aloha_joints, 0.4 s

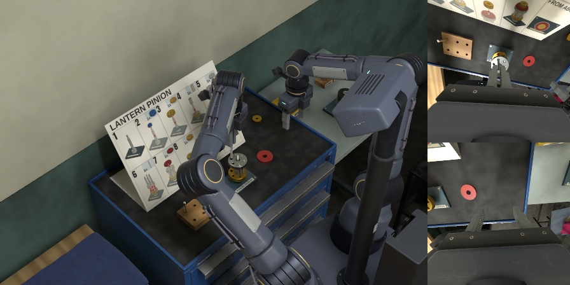R joints 6 11 13 100 -23 73 14, 416 -247 121, 0 0 -100, 0 -100 0, 65. L joints -7 42 52 74 -43 96 68, 452 -1 178, 0 0 -100, 17 -99 0, 6. Torso joints 535. Base. Camera -466 896 1504, 52 -47 -72, -69 -72 -3
[-0.114, 0.736, 0.914, 1.295, -0.758, 1.672, 1.184, 0.05, 0.100, 0.192, 0.222, 1.744, -0.407, 1.277, 0.250, 0.59, 0.535, 0.000, 0.000, 0.000]

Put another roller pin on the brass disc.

[-0.104, 0.740, 0.908, 1.320, -0.761, 1.647, 1.188, 0.00, 0.100, 0.193, 0.222, 1.743, -0.407, 1.277, 0.250, 0.59, 0.535, 0.000, 0.000, 0.000]
